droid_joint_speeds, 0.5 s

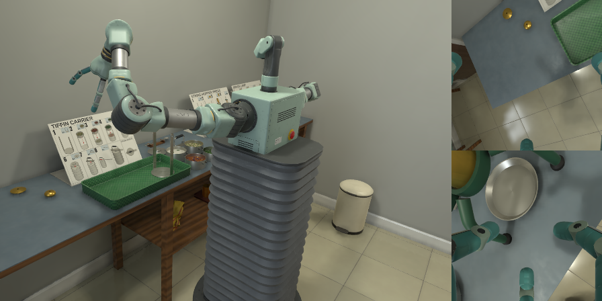R joints 88 87 -116 99 -139 41 32, 470 -592 868, 56 -18 -81, -82 3 -58, 67, tips 0 -42 147, 36 20 146, -36 20 147. L joints 117 76 -68 103 -155 150 -128, 423 498 1262, 47 14 -87, 3 -99 -14, 142, tips 0 82 147, 71 -41 147, -71 -41 147. Torso joints 382. Base. Camera -631 1173 1564, 54 -75 -38, -79 -60 7

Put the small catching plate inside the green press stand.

[0.06, 0.19, 0.14, 0.22, 0.02, 0.23, -0.21, 0.51, 0.000, 0.000, 0.000, 0.000, 0.000, 0.000, 0.000, 0.000, 0.000, 0.00, 0.00, 0.00, -0.01, 0.00, 0.00, 0.00, 0.00, 0.000, 0.000, 0.000, 0.000, 0.000, 0.000, 0.000, 0.000, 0.000, 0.000, 0.000, 0.000, 0.000]
